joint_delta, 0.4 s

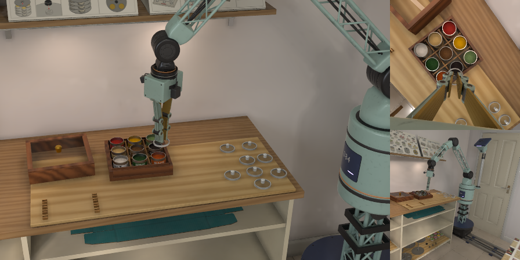R joints 6 42 97 -5 39 45, 848 -109 130, 3 -6 -100, -73 -68 2, 12. Torso joints 158. Camera 1190 1565 1066, -24 -85 -47, -97 26 2

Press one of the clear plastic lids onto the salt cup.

R476570331509584512488
